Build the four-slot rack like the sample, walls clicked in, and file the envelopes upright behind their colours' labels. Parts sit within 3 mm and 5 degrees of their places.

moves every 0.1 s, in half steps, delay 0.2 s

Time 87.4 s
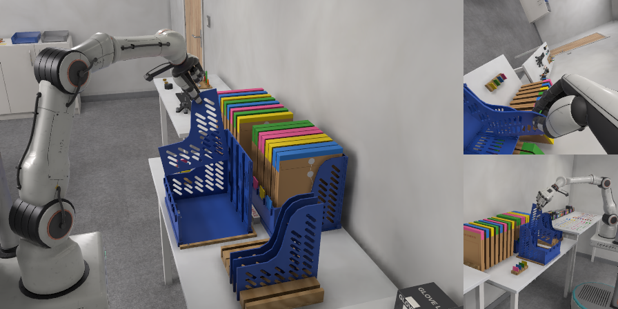C525 R470628641548586518472496596000t522557676i534576678m509576678r486560580l469559572e403569508

hold
hold
R501498498
R502502501500498500500
R504502501
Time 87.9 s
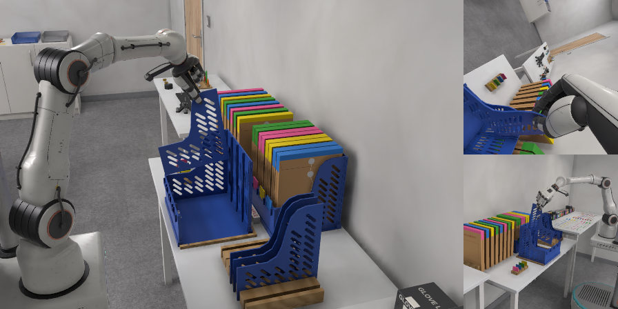C525 R470628641548586518472496596000t522557676i534576678m509576678r486560580l469559572e403569508

R504502501
R504504501502498501500
R504504501
R506506500
R506508500i497490496m499491496r499501499
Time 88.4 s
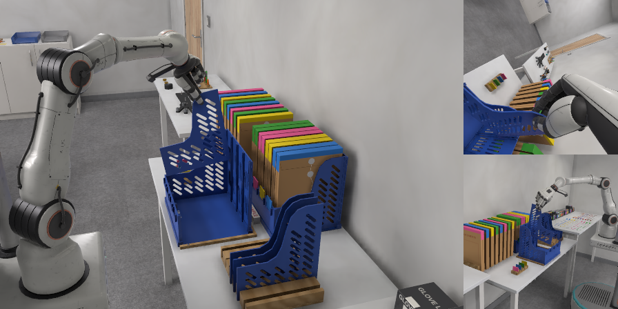C525 R471629642547586519470496595000t522557676i534576678m509576678r486560580l469559572e404569509

R504512500500498500500
R501512498
R500514496500500500500
R500516494500504500500
R503514497501502498500
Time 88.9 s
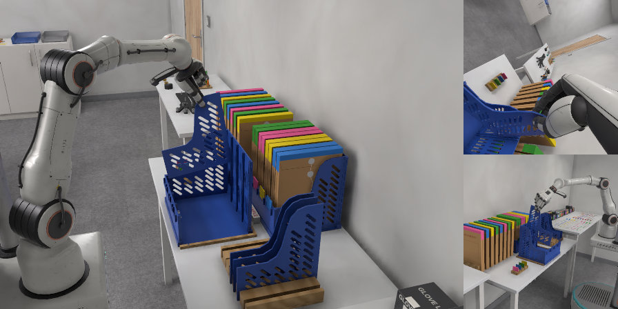C525 R473633643547586519469495595000t521557676i533576678m509576678r485561579l469559572e405570511

R504512500
R503508499
hold
hold
hold
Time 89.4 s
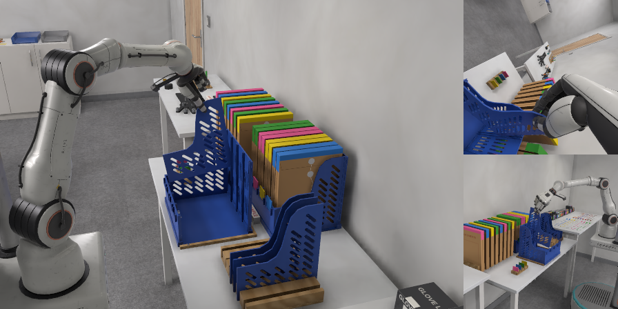C525 R474637643548586519470496595000t521557676i533576678m509576678r485561579l469559572e405570511

hold
R500498496500498500500
R500500496500496500500
R500502496
R498502495
R498502495
R499502497
